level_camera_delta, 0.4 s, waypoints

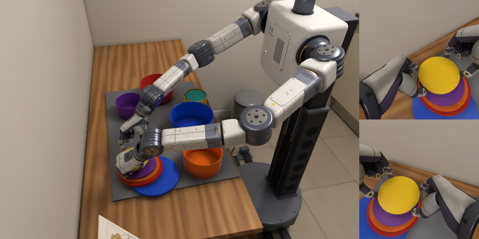R -197 846 833, 10 92 -38, -99 8 -7, 37, tips 13 11 124, 15 82 125, 6 43 75, -10 40 66, -21 39 59. L -186 838 720, 5 96 29, 99 -8 9, 37, tips 13 -12 125, 14 -83 125, 6 -44 74, -10 -40 66, -22 -39 60. Base. Camera 935, -1 64 77, 100 1 0

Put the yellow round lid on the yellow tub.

R502495496499499500497t508502501i502498501m500500500r501500500l500500500 L500497505501501500484t502496500i501506500m500500497r500500497l501500497 B500500500
